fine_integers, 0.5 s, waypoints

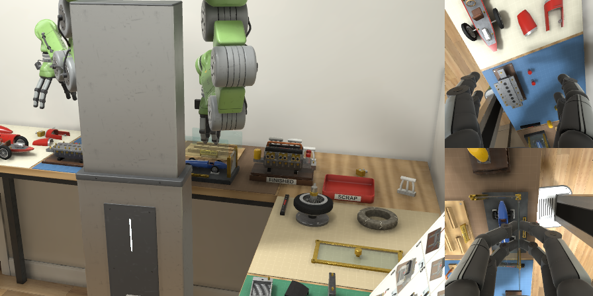R 322 -114 145, 0 -1 -100, -100 6 0, 0, tips 18 -6 146, 18 6 146, -18 6 146, -18 -7 145. L 481 507 208, 0 0 -100, 90 -44 0, 126, tips 18 74 147, 18 -74 147, -18 -74 147, -18 74 147. Base. Camera -1383 -445 733, 93 16 -34, 17 -99 0
32208,-11394,14543,21472,-22904,117,0,1839,-605,14626,1842,616,14627,-1842,569,14598,-1842,-662,14534,48081,50721,20804,26632,16583,-30,12610,1842,7401,14657,1842,-7405,14655,-1842,-7406,14655,-1842,7409,14653,0,0,0

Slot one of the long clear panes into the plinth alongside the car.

32186,-11439,9660,21474,-22900,99,0,1838,2086,12952,1842,-3161,11972,-1842,-3074,11992,-1842,2822,12120,48072,50719,20807,26632,16583,-31,12610,1842,7400,14657,1842,-7407,14654,-1842,-7407,14654,-1842,7408,14653,4,-2,0
